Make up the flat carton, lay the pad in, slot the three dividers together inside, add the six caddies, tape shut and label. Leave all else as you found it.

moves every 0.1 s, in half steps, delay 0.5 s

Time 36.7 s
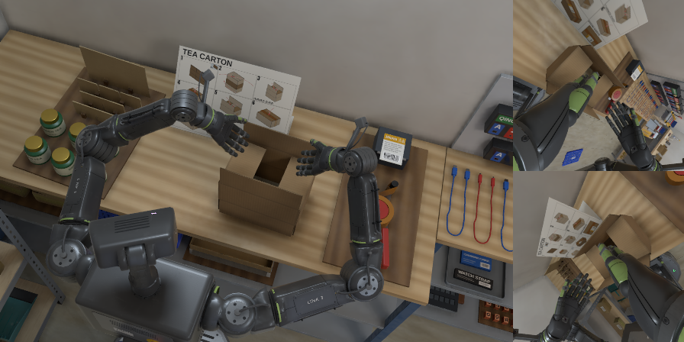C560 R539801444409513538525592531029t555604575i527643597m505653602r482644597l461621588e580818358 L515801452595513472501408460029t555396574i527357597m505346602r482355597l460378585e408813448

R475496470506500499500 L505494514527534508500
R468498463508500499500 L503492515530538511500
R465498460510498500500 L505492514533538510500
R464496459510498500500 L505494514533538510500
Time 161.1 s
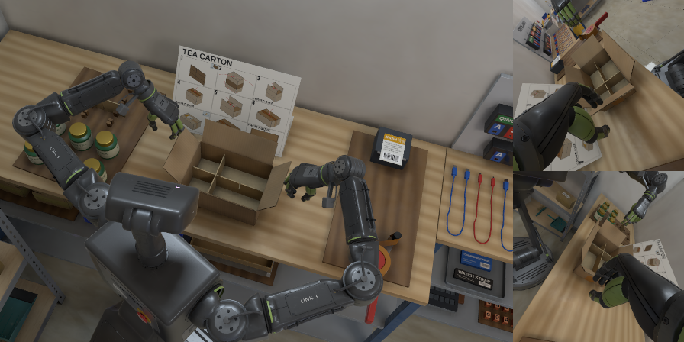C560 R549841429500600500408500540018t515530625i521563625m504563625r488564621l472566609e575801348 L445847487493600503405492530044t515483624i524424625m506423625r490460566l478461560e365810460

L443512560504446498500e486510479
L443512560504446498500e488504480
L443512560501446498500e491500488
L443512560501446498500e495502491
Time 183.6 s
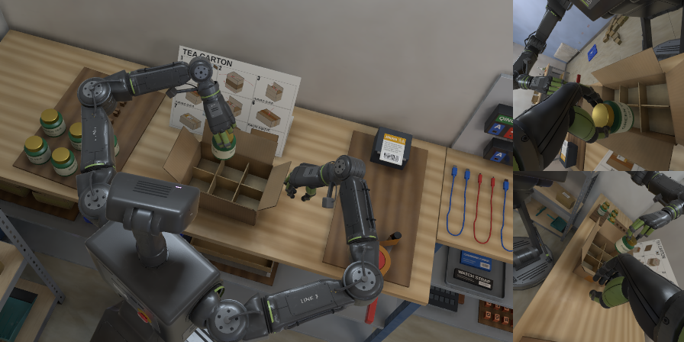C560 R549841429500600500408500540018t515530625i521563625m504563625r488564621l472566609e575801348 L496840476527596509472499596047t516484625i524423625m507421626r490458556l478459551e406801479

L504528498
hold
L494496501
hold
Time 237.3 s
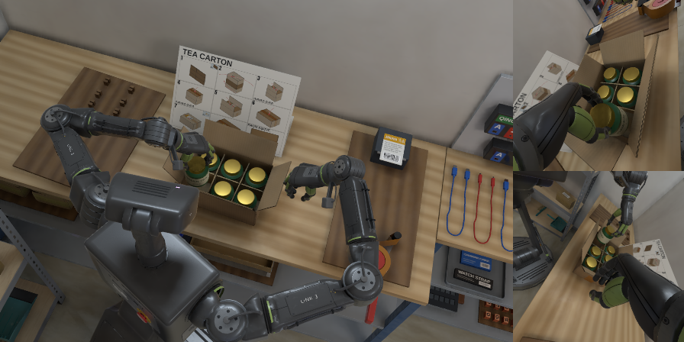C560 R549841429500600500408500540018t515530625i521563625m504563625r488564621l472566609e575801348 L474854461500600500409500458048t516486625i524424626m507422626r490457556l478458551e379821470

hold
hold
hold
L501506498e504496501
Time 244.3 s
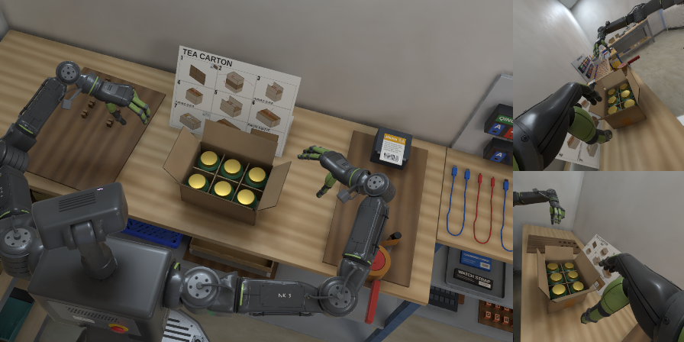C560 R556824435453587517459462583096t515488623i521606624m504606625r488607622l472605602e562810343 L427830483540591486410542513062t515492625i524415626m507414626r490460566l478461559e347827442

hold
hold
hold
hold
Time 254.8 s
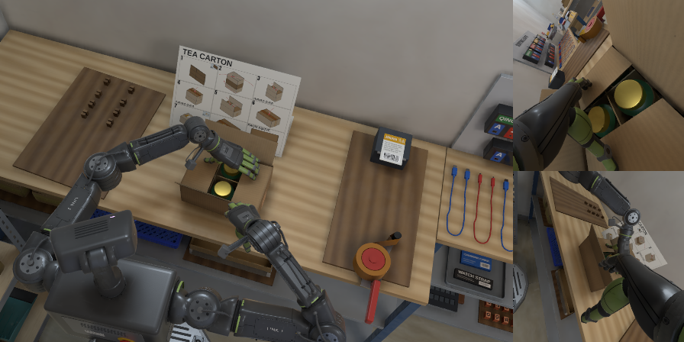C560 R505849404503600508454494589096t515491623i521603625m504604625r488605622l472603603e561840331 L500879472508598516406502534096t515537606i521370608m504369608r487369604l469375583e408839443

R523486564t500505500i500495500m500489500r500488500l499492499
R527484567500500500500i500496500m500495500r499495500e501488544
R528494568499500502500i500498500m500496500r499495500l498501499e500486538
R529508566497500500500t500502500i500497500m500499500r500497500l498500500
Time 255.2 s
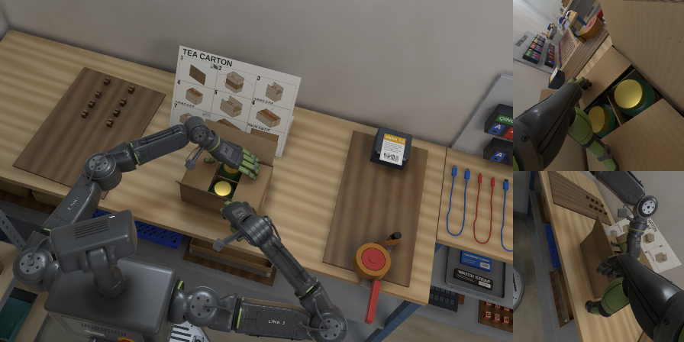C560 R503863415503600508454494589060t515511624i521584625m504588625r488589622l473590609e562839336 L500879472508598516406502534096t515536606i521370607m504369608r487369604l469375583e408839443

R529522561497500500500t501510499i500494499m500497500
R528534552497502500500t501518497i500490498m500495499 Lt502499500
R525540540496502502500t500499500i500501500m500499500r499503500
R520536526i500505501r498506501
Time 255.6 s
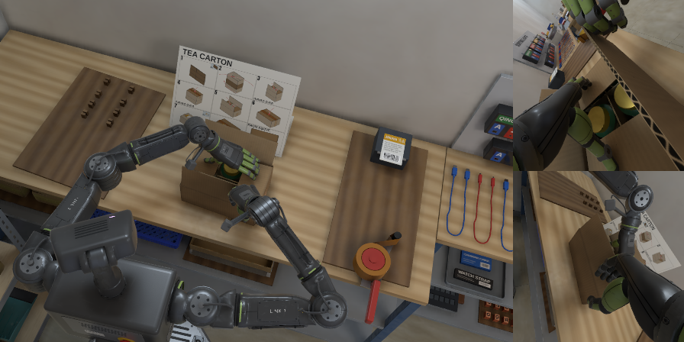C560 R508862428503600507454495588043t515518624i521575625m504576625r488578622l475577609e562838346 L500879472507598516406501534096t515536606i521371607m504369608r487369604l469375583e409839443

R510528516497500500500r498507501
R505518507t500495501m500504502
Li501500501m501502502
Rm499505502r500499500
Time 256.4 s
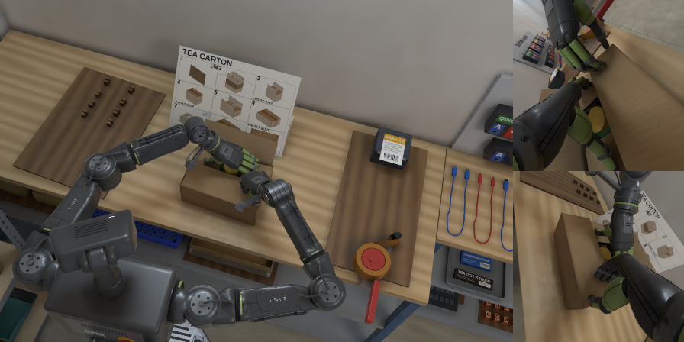C560 R516871443501600504454497589038t515520624i521573625m504572624r487577622l473577609e562838355 L500879472508598516406502534096t515536606i521371607m504369608r487369604l469375583e409839443

L496442502500496503500i500516510m500514509r500511509l501511510
Ri500499500m499507502 L493424505499490502500t500494505i500514509m500513508r500512508l500512509
L492412514496472499500t500496503i500513507m500512507r500512507l500511508e499444492
L490412525494454498500t500496503i500513505m500511505r500513504l500510506e495440491
Rm500507502 L488420534494446495500t500496502i500514502m500512502r500513502l501509505e492448491
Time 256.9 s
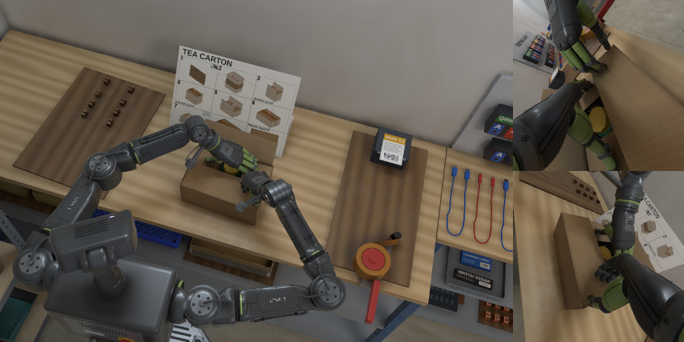C560 R517871443502600504454497589039t515519624i521575625m504572625r487576622l473577609e562838355 L500877472507598516406501534096t515532610i521377613m504376614r487377611l471381591e409838442

L488434534492446494500t500493504i500511501m500511501r500511501l501507504e495456491
L488456534491446495500t500491504i500511500m500512500r500513500l500503502
L490476533492446497500t500487504i500505500m500511500r500505500l500502501
L488488531492444497500t500487503i500504500m500505500r500505500l500507503
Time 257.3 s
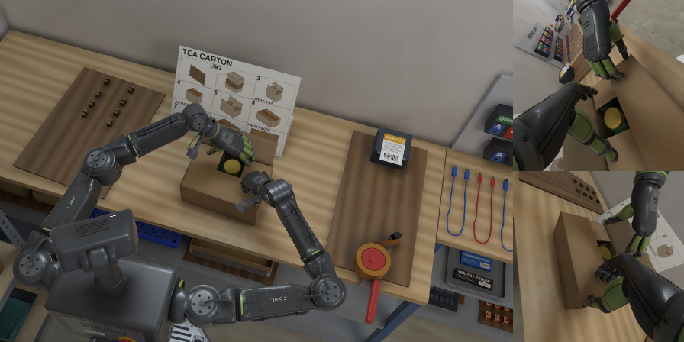C560 R517871444502600504454497589040t515519624i521574625m504574625r487576622l473577609e562838355 L499862474504599515402501520096t515522618i521393624m504392624r487391620l472395602e409829441

L488486531494444495500i500502500m500504500r500504500l500503501
L487486533492446494500t500492501i500499500m500501500r500504500l500504501
L490488533491446495500t500493501i500503500m500503500l500503501
L490488533492444497500t500496500i500501500m500501500
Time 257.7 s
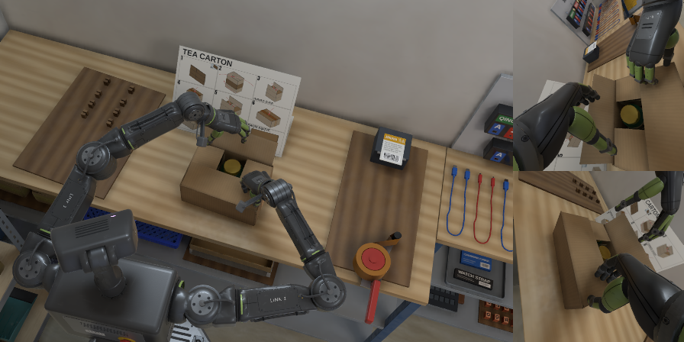C560 R517871444502600504454497589040t515519624i521574625m504575625r487576622l473577609e562838355 L498850481503599510401505484095t515516622i521407626m504404625r487404622l472402606e408819439

Rm501505502 L488486531494444495500t500497500
L488486531494446495500
L488492531492448497500t500498500
L490518523494458498500t500497500
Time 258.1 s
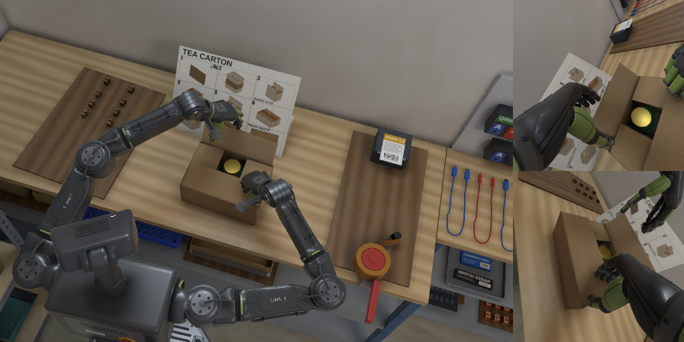C560 R517871444502600504454497589040t515519624i521574625m504575625r487576622l473577609e562838355 L495847489503600504419505442076t515501625i521411626m504411625r487411621l473410609e408816438

L492546514497470498500t500500499
R494502498 L489562501498484499500t500495500i500503500m500502500
Rm499504501 L487560485t500499500i500499500m499500500e447516542
Rm499504501 L482532458i500499500m500499500e432506541
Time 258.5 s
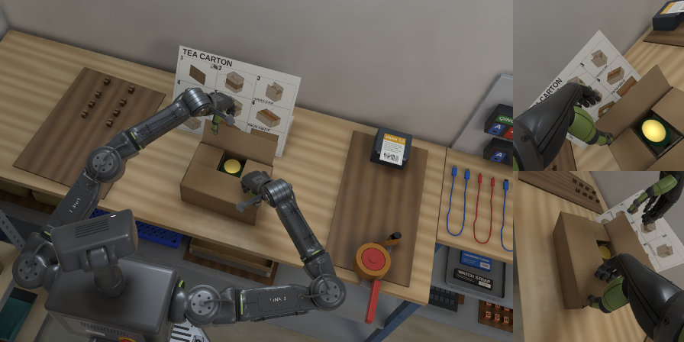C560 R517871444502600504454497589040t515519624i521574625m504575625r487576622l473577609e562838355 L493845496505600500449502414070t515497625i521412626m504412625r487411622l473412609e416815433

L477500436m500499500e428488530
L470488425
L471496424
L472514425l500499500
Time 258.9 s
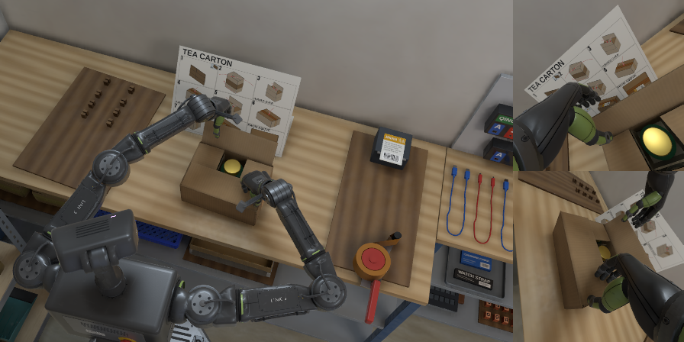C560 R517871444502600504454497589040t515519624i521574625m505575626r487576622l473577609e562838355 L492856498506600498467500406067t515495625i521413626m504413625r487411622l473412609e418819433

Rm500503501 L475530432l500498499
L481546447l500498499
L486558463i500502500m500503500e485514509
Rm500502501 L486560479497500498500i500503500l500501501e484518510
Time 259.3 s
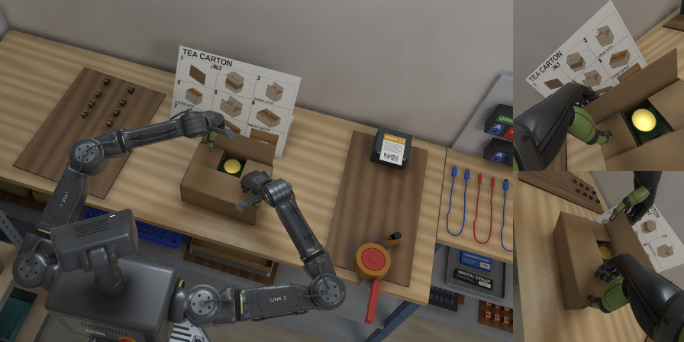C560 R517871444502600504454497589040t515519624i521574625m504575626r487576622l473577609e562838355 L487857485507600499466501406068t515494625i521411626m504411625r487411621l473410609e403817441

L485554493496500492500m500505500l500502501
L479544504495500486500
Rm501501501 L473536509494500482500i500499500l500499500
L471526511494500482500i500499500l500499500
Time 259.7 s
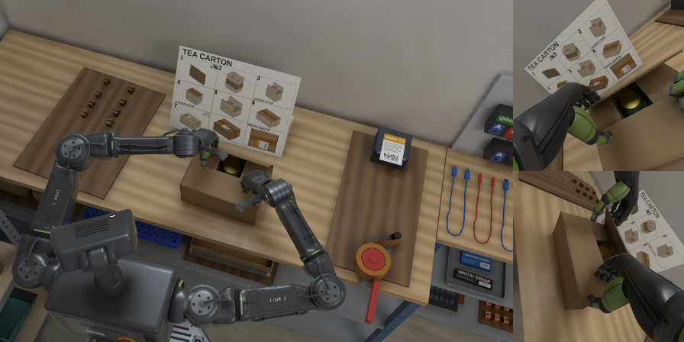C560 R517871444502600504454497589041t515519624i521574625m504575626r487576622l473577609e562838355 L483863473507600499466502406070t515495625i521410625m504409625r487411621l473409608e394816443

Rm500499500 L473528509494498488500m498501502
Rm500498499 L482524506495498493500t494500500
Lt491500499
L493522502499500502500t490500499m498500501
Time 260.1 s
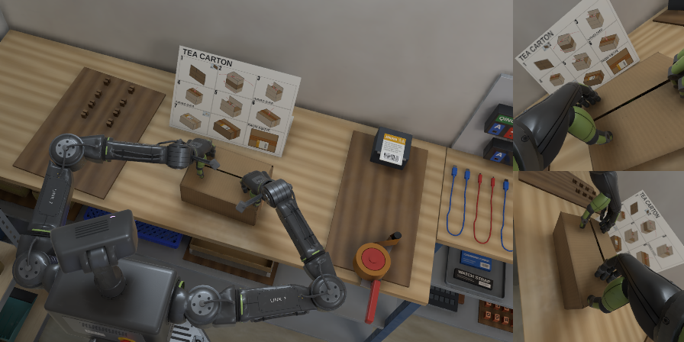C560 R517871444502600504454497589041t515519624i521574625m504576626r487576622l473577609e562838355 L480871472516599499466504406067t516495625i521413625m505413624r487411622l473411609e388820445

Lt489500499
Rm500499500 Lt489500499m497500501
R498494499t500494500i500506500m500505500r501505500l500506500 Lt489500500m497499501
R505474491t500488500i500512500m500511500r501511500l500512500
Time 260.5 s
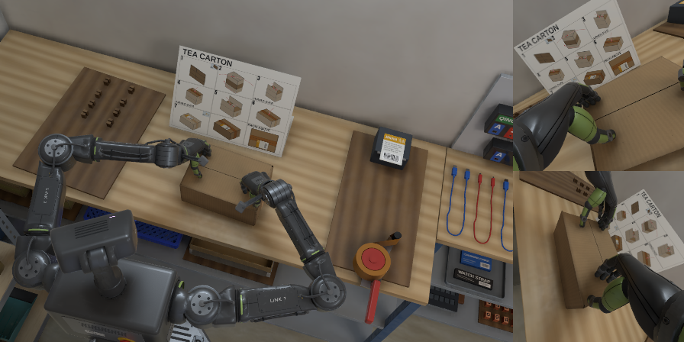C560 R517872443502600504454497589041t515519624i521574625m504576626r487576622l473577609e562838355 L477872473525597496467505406067t521494625i521412625m505413625r488411621l473410609e380823447

R516452480500502500500 Lt490501500m498499500
R536442464500512500500r500507500
R553444452499524502500
R564464448499538502500
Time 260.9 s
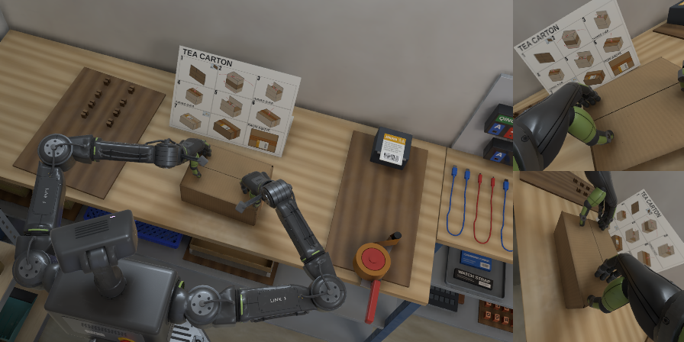C560 R517872443502600504454497589040t515519624i521574625m504575626r487576622l473577609e562838355 L477872472526597496467505406067t517494624i521412625m504413626r487411621l473409609e380823447

R569488447500550500500 Lt492502499
R572498450498554499500
R572500450497554500500 Lm500500501
R571500449499556502500
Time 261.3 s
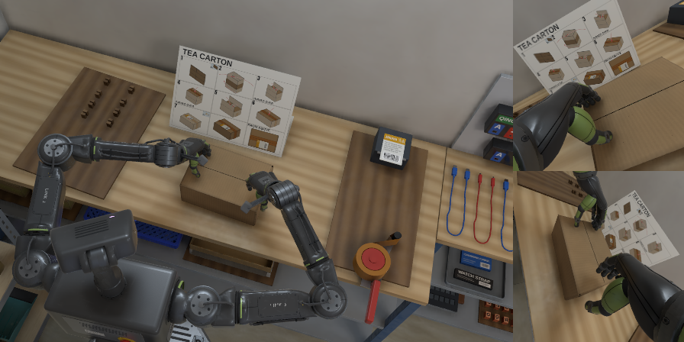C560 R521863439502600504457497590062t515508625i521585625m504585626r488586622l473589609e562837351 L477872473526597496467504406067t515494624i521412625m503412625r487411621l473409609e380823447

R571500449500556500500 Lt495502500
R572498450500554500500e486516453 Lt496502500
R572498450498554499500e484518462
R572498450498554499500e488518467 Lt498502500
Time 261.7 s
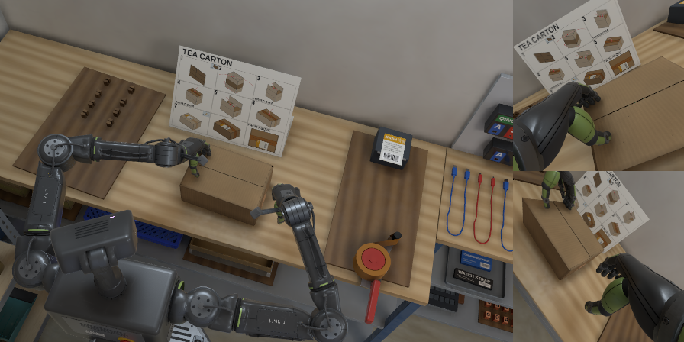C560 R538859426502600503495497600063t515507624i521586625m504586626r488587622l473589609e562840336 L477872473525597496467504406067t513494624i521412625m503412625r487411621l473409609e380823447

R572500450499554502500e488510470 Lm499500500
R572500450499554502500 Lt499502500
R572500450498554499500
R572500450498554499500 Lt500502500
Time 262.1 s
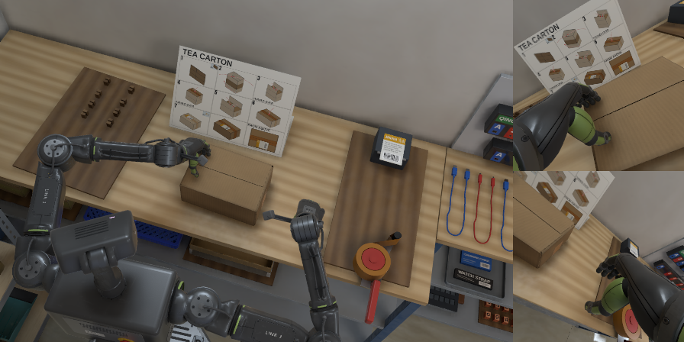C560 R554859414502600503536497593063t515507624i521586625m504586626r488587622l473589609e559843324 L477872473525597496467504406068t512495624i521412625m504412626r487411621l473409609e380823447

R572498450500554500500 Lt500502500
R572498450499556502500 Lt501502500
R572500450497556500500 Lt501502500
R572500450498554499500 Lt502502500
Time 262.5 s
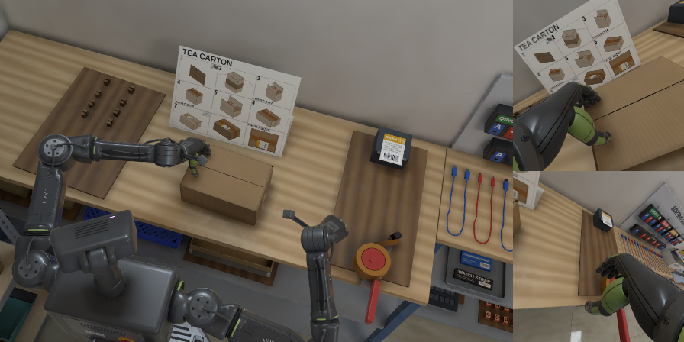C560 R571859402501600502570498571063t515507624i521586625m504586626r488587622l473589609e556845317 L477872473525597496467504406068t512495624i521412625m504412625r487411621l473409609e380823447

R572498450500554500500e502504507
R572498450500554500500
R570498453497552500500 Lt502502501
R561500458497546500500
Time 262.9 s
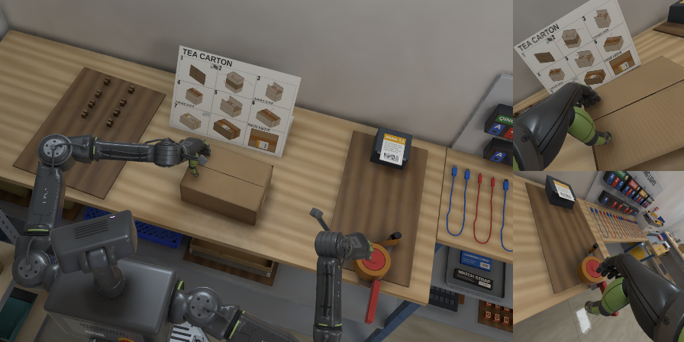C560 R585859392501600501591499541063t515507624i521586625m504586626r488587622l473589609e555845313 L477872473525597496467504406068t513495624i521412625m504411625r488411621l473409609e380823447

R547500469498536499500 Lt503502501
R525498484498520499500
R507498498
Lt504502500
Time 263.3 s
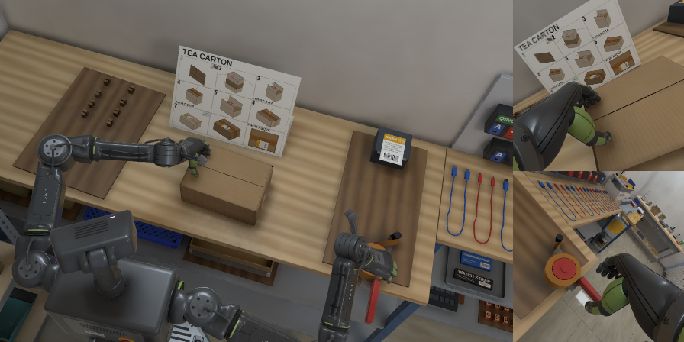C560 R603860379500600501600500496063t515507624i521586625m504586626r488587622l473589609e555845314 L477872473525597496467504406068t513495624i521412625m504411625r488411621l473409609e379823447

Lm499500501
R499498502 Lr500499500
R499498502
R499512502t500513500i500488500m500488500r500488500l500489500 Lt504501500
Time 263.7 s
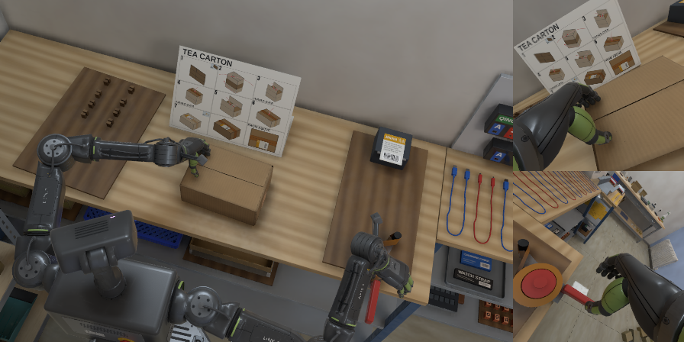C560 R611860373500600500597500475063t515507624i521586625m504586626r488587622l473589609e557844317 L477872473525597496467504406068t513495625i521412625m504412625r488411621l473409609e379823447

R499538504500498500500
R498566506500496500500t500513500i500488500m500488500r500488500l500490500 Lr500501500
R498586506500494500500t500507499i500497500m500498499r500494500l499495500 Lt505501500
R498596506500492500500t500502500i500497500m500498500
R498600506500492500500t500506499i500495499m500496499e487510477
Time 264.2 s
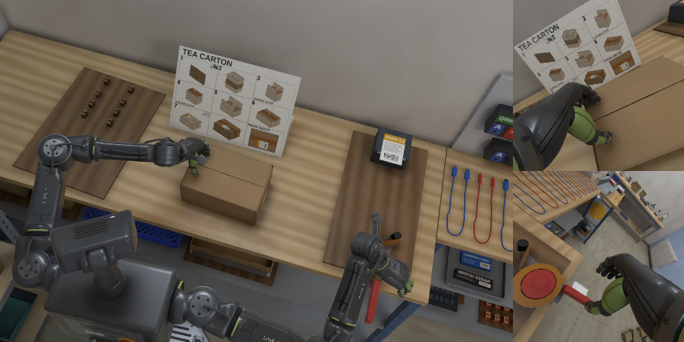C560 R611860373500600500597500475063t515507624i521586625m504586626r488587622l473589609e557844317 L477872473525597496467504406068t514495625i521412625m504412625r488411621l473409609e379823447

R496596505501492498500t501515496i500490498m500493498
R498586503503494500500t500504500i500498500m500499500
R499572502t500495501i500503501
R500558503t499490502i500506501 Lm499500500
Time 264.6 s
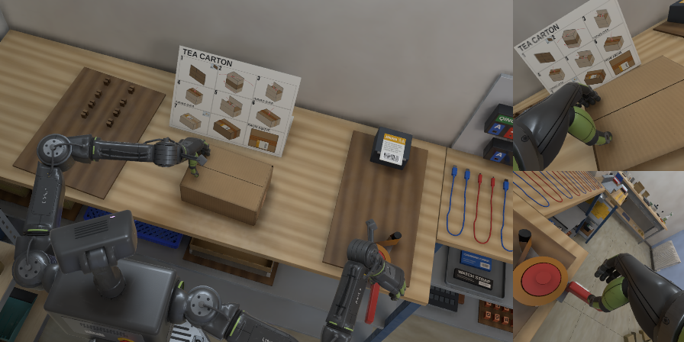C560 R611873374500600500597500477037t515521624i521573625m504573626r488574622l473577610e555844313 L476872473525597496467504406068t514495624i521412625m504412625r488411621l473409609e379823447

R499546504
R498534503t500498500i500501500 Lt506501501
R499522502
hold
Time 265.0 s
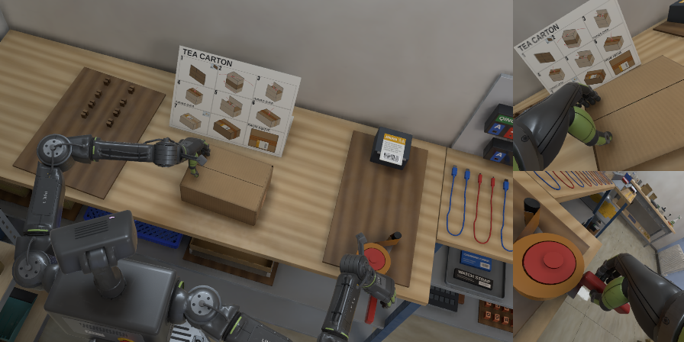C560 R611894375500600500599500483022t516531622i521567624m504569624r488572622l472575610e553845309 L476872473525597496467504406068t514495624i521412625m504411625r488411621l473409609e379823447

hold
R499498502
hold
Rt498483500i501494501m499494501r499494501l499489500 Lr500499500
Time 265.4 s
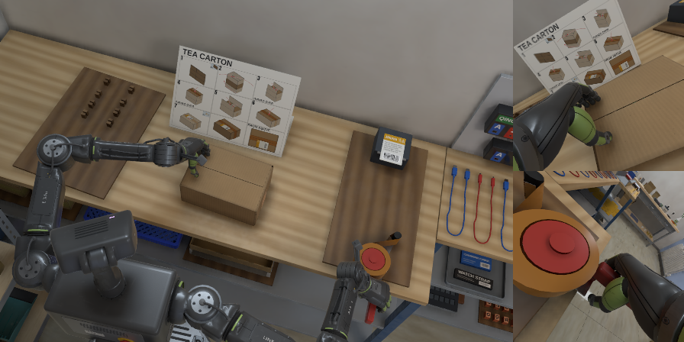C560 R611905375500600501599500483035t515522624i521572625m504571625r488572622l472575610e553845310 L476872473525597496467504406068t514495624i521412625m504411625r488411621l473409609e379823447

Rt497479500i501487497m500488495r499488497l500488499
Rt497481500i501487497m500488495r499488496l500488499 Lm499501501
Rt498488500i500487497m501488495r501488496l502489498 Lt505500500
Ri499488495m501489494r501489495l503490497
Ri499488495m501489494r502489495l504490497
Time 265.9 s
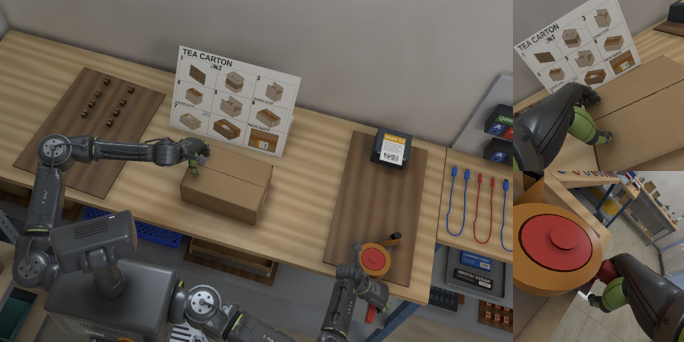C560 R611906375500600501599500483035t515522624i521572625m504571625r488572622l472575610e553845310 L476872473525597495467504406068t515495625i521412625m504411625r488411621l473409609e379823447

Ri499489494m500490493r501489494l504491496
Ri499489494m500490493r501490493l504491496 Lm499501500
Ri499490493m500491492r501490493l503491495
Ri498490493m500491492r502491493l503491495
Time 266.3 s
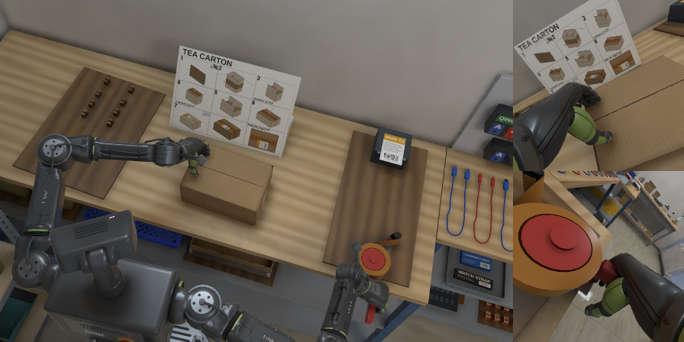C560 R611906375500600501599500483042t512500625i522556623m505557621r487558618l473559608e553845310 L476872473525597496467504406068t515495624i521412625m504412625r488411621l473409609e379823447

Ri499492494m500492492r501491492l504492494
Rm500492491r501492492l504492494
Rm500493491r501492491l504493493 Lt506500500
Rt500499499i500498496m501500496r501498495l503497496
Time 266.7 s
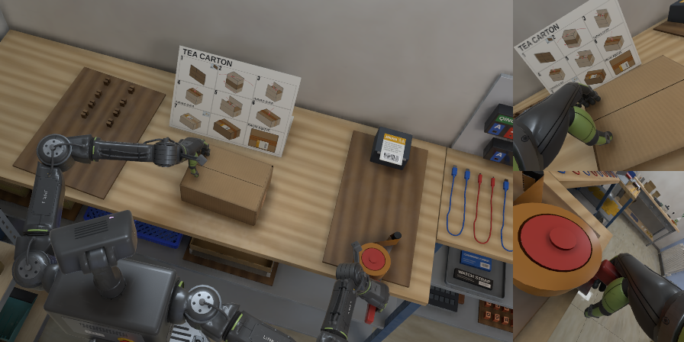C560 R611906375500600501599500483030t511498625i521542615m505543612r488544610l477547603e553845310 L476872473525597496467504406068t515495624i521412625m504411625r488411621l473409609e379823447

Ri500499498m500495492r501494491l504494493
Ri500500498m500495491r501494491l503494493
Rt500501500i500500498m500495490r501494491l503494493 Lt506499501
Rt500501500m500498493r500495491
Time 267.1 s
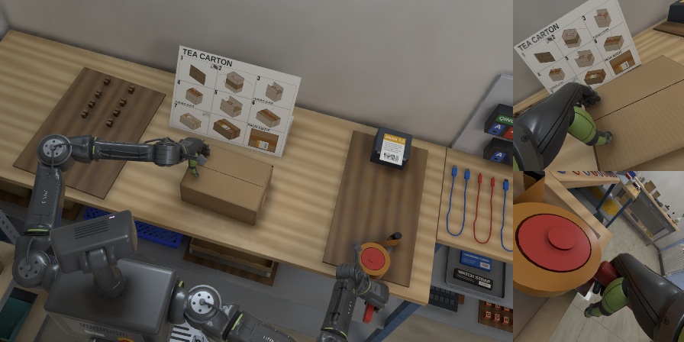C560 R611906375500600501599500483020t511498625i519533609m505534603r490535602l480538598e553845310 L476872473525597496467504406068t515495624i521412625m504411625r488411621l473409609e379823447

Ri500500497m500500495r500498493l503499498
Rt498501500i500500497m500499494r500498494
Rt494500499i500500497m500499494r500499495
Rt496500499i500499496m500499493r500499495
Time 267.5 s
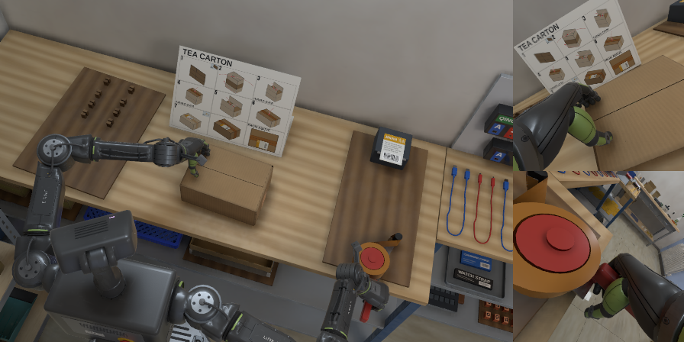C560 R611906375500600501599500483017t511497624i519531605m505528591r492526591l481530590e553845310 L476872473525597496467504406069t515495624i521412625m504411625r488411621l473409609e379823447

Ri500499496m500499494r500500495
Rt500502500i500499496m500500494r500500495
Rt501503501i500499496m500500495r500500495
hold
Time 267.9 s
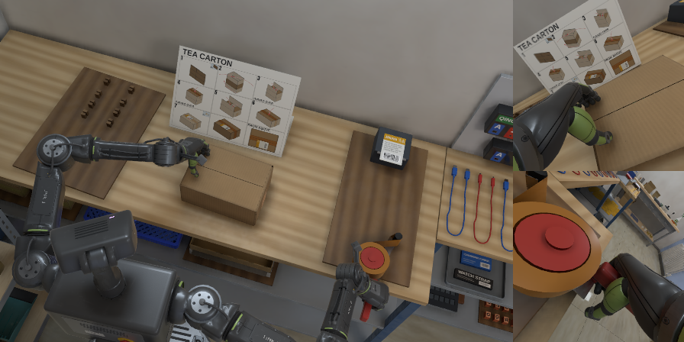C560 R611906375500600501599500483016t510498624i519531601m505527585r492524585l482528586e553845310 L476872473525597495467504406068t515495624i521412625m504411625r488411621l473409609e379823447

Rt498505500i500500496m500502497r500500495
Rt499514501
Rt500516502i500500497r500500495
Rt502511501i500500496r499499494 Lm499502501
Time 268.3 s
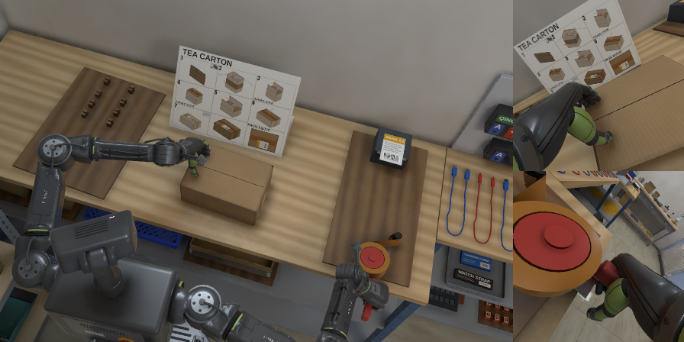C560 R611906375501600501599500483015t507499623i519530597m505527581r492524580l482527586e553845310 L476872473525597495467504406068t515495624i521412625m504411625r488411621l473409609e379823447

Rt501503501m500501497 Lt506499501
Rt500498500i499500496m500501496r499499494
Rt498497500i499500495
Ri498500495m500501497
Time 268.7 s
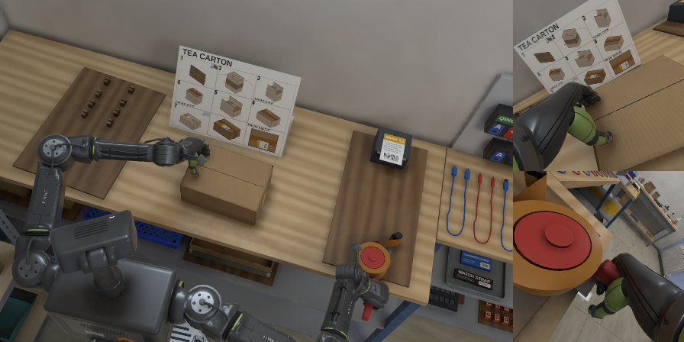C560 R611906375501600501599500483007t506507624i519530592m505529580r492525579l482527586e553845310 L476872473525597495467504406068t515495624i521412625m504411625r488411621l473409609e379823447

hold
hold
Rt496502498i502500497 Lm499501500
Rt496506498
Rt498505498
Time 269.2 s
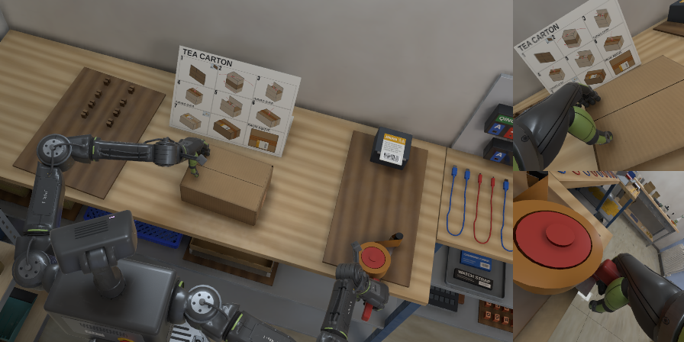C560 R611906375501600501599499483003t507512625i519530587m505530579r492525578l482527586e553845310 L476872473525597496467504406068t515495625i521412625m504412626r488411621l473409609e379823447

Rt501503499i501501499
Rt502500500
Rt502500500 Lt506499500
Rt502500499
Lm499502500
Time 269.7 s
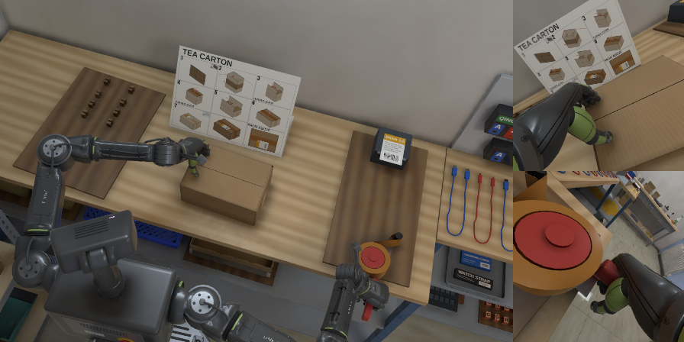C560 R611906375501600501599499483002t503513624i519530582m505531580r491525578l482527586e553845310 L476872473525597495467504406068t515495625i521412625m504412626r488411621l473409609e379823447

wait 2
Rt497512500i500500499 Lt505498500
Rt497514500i501500498
Rt498511500 Lm499502500
Rt500503501i501501498
Rt501498501i501501498m500500497r500499494
Lr500501500
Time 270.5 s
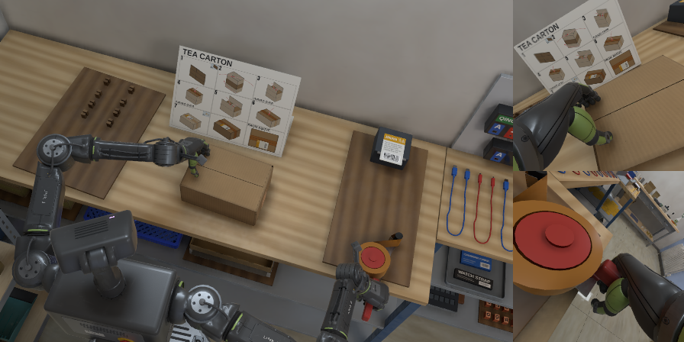C560 R611906375501600501599500483000t506516622i520531582m505531580r491525578l482527586e553845310 L476872473525597495467504406068t515495624i521412625m504412625r488411621l473409609e379823447

Rt501500500
Rt500502500 Lt506498501
Rt499504500
hold
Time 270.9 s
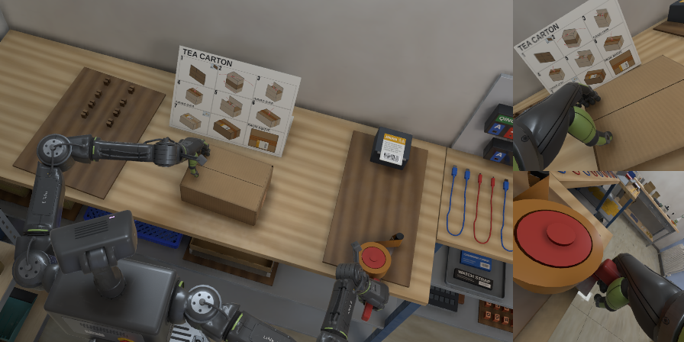C560 R611906375501600500599499483000t503527623i521532580m505531579r491525578l482527586e553845310 L476872473525597496467504406068t515495624i521412625m504411625r488411621l473409609e379823447

Rt500502500
hold
Rt494489498 Lt506498501
Rt496498499
Rt497500499
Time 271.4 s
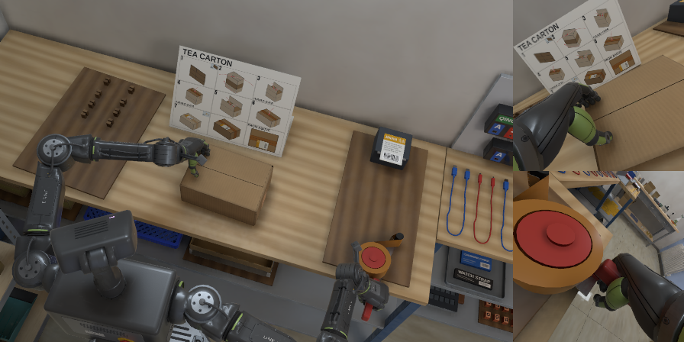C560 R611906375501600500599499483000t503527623i521532580m505531579r492525578l482527586e553845310 L476872473525597495467504406068t515495624i521412625m504411625r488411621l473409609e379823447

Rt502506499
Rt503502500
Rt502499500
Lm499502501
Lt505498500
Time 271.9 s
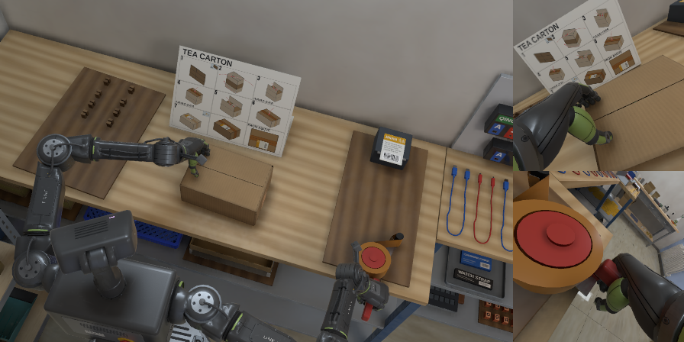C560 R611906375501600500599499483000t499522622i521532580m505531579r492525578l482527586e553845310 L476872473525597495467504406068t515495625i521412625m504412625r488411621l473409609e379823447

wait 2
Rt496494500
Rt497506499
hold
Rt501510499
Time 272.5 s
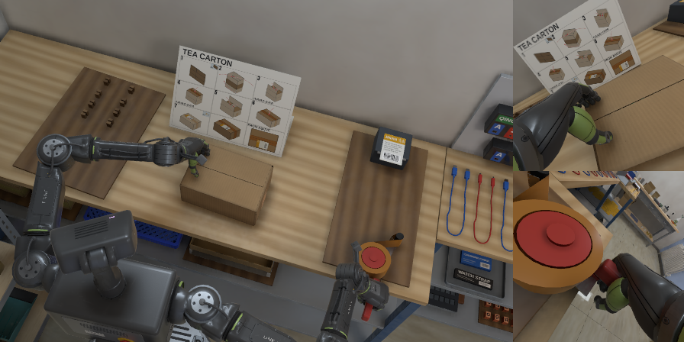C560 R611906375501600500599499483000t502524622i521532580m505531579r492525578l482527586e553845310 L476872473525597495467504406068t515495625i521412625m504412625r488411621l473409609e379823447

Rt502504500 Lt505497500
Rt502501501
Rt501499501
Lm500502500
